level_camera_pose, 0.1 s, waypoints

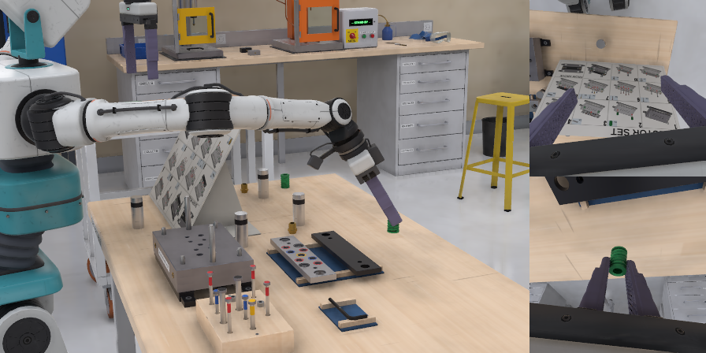R 261 537 1601, 50 87 1, -1 0 100, 24. L -308 257 1933, 0 100 0, -51 0 86, 128. Base. Camera 636, -1 27 96, 100 3 0
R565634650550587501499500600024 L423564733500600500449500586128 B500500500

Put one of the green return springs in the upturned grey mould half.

R565634650550586500500500600000 B500500433
